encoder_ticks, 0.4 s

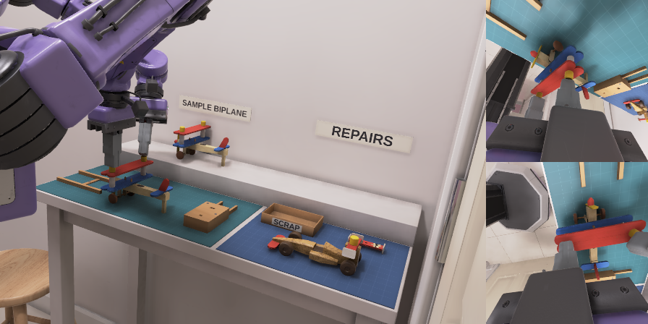R joints 126 -1 62 99 -34 -72 -7, 381 81 113, 1 0 -100, 95 31 1, 0. L joints 131 20 30 91 9 -75 88, 481 112 117, -31 -35 -89, 74 -67 0, 0. Torso joints 694. Base. Camera -89 -726 409, 71 64 -29, 69 -72 10
3485,2034,2751,3176,1661,1231,1972,0,3537,2276,2387,3083,2146,1194,3045,0,694,0,0,2048

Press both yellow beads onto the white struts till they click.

3495,2036,2757,3176,1676,1220,1972,0,3549,2276,2388,3086,2154,1182,3054,0,694,0,0,2048
